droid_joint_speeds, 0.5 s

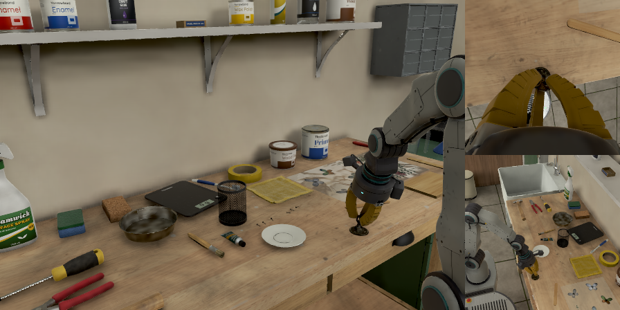R joints 28 3 128 26 146, 383 -173 41, 33 -18 -93, 7 -97 21, 11. Torso joints 363. Camera -130 576 505, 78 -54 -32, -58 -81 -3

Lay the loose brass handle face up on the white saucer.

[0.00, 0.03, -0.04, 0.07, 0.00, 0.99, 0.000]
